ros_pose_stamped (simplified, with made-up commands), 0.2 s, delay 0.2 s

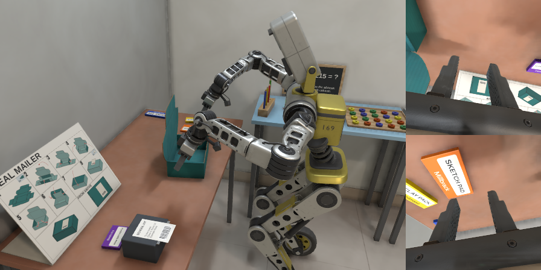R 510 -121 887, 46 0 -89, 1 100 0, 40. L 449 400 922, 45 0 -89, 0 100 0, 40. Base. Camera 106 1339 1565, 23 -85 -47, -96 -26 0
right_pose: {position: {x: 0.5100, y: -0.1206, z: 0.8866}, orientation: {x: 0.003, y: 0.971, z: 0.001, w: 0.239}}
right_gripper: {position: 0.0398}
left_pose: {position: {x: 0.4494, y: 0.3997, z: 0.9216}, orientation: {x: 0.002, y: 0.973, z: -0.001, w: 0.232}}
left_gripper: {position: 0.0398}
base: {forward: 0.0000, left: 0.0000, turn_left: 0.000}

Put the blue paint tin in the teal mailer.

right_pose: {position: {x: 0.5121, y: -0.1204, z: 0.8849}, orientation: {x: 0.004, y: 0.971, z: 0.000, w: 0.237}}
left_pose: {position: {x: 0.4511, y: 0.3998, z: 0.9205}, orientation: {x: 0.002, y: 0.973, z: -0.002, w: 0.231}}
base: {forward: 0.0817, left: 0.0001, turn_left: 0.002}
